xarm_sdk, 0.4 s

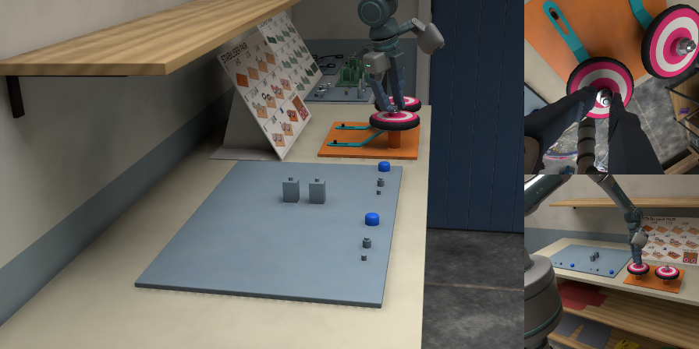R 297 -536 122, -24 -7 -97, -90 -36 25, 24. Base. Camera 818 1022 536, -10 -93 -34, -99 13 -5
arm.set_servo_cartesian([296.8, -536.5, 122.2, 165.6, 1.1, -68.3])
arm.set_gripper_position(228)
base.move(0.0, 0.0, 0.0)

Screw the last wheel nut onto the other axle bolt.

arm.set_servo_cartesian([298.1, -536.8, 121.5, 165.6, 0.9, -65.4])
arm.set_gripper_position(1)
base.move(0.1, 0.2, 0.0)
